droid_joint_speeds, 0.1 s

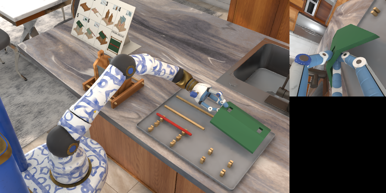R joints 0 57 -11 72 -78 74 -54, 635 -304 1030, 0 -98 -18, 0 18 -98, 3, tips 0 -20 145, 4 0 145, -5 1 145. Torso joints 530. Base. Camera -276 -690 1941, 55 50 -67, 67 -74 0

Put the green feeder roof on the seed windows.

[-0.21, -0.32, -0.07, 0.19, -0.02, 0.22, -0.14, 0.81, 0.000, 0.000, 0.000, 0.000, 0.000, 0.000, 0.000, 0.000, 0.000, 0.000, 0.000, 0.000, 0.00]
